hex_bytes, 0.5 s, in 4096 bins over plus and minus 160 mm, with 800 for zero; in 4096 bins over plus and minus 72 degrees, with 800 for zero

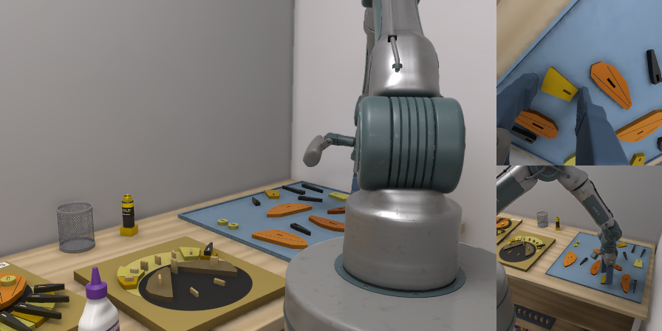R 265 436 1304, -10 99 3, -96 -10 25, 65. Base. Camera 472, 0 24 97, 100 0 0

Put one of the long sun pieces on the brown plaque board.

80F7FA8357FC7F8813466800800800
